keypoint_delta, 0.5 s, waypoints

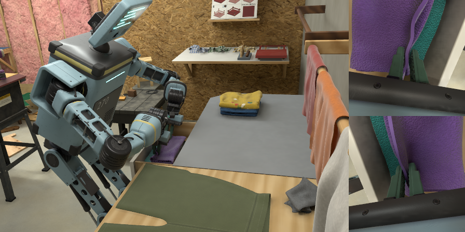R -131 732 1377, -11 96 27, 94 18 -27, 9. L -81 733 1534, -24 96 -16, -94 -19 28, 12. Base. Camera 1512, -3 38 93, 100 7 0

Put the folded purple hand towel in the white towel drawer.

R499500500487498504506503498 L498500501493499501506501497
